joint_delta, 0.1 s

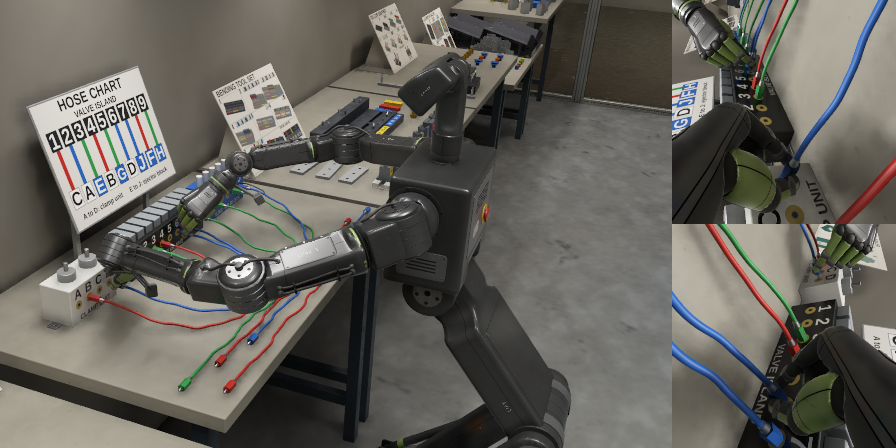R joints 82 19 -91 58 105 -36 -71, 678 -28 902, 54 2 -84, 2 100 3, 2, tips 13 34 124, 17 57 126, 7 45 63, -10 43 56, -22 42 51. L joints 69 38 -61 48 114 -62 -115, 676 265 902, 60 -11 -79, 11 99 -5, 2, tips 13 -34 124, 16 -58 126, 7 -45 63, -10 -43 56, -22 -42 51. Torso joints 394. Base. Camera -299 1544 1804, 31 -85 -43, -93 -36 5

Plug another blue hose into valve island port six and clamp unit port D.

R496488511472508491478498t502510497i501490497m500499501r500499500l500500500 L508484501470499492488498t502489497i502511496m500500500r500500500l501500500 B500500500
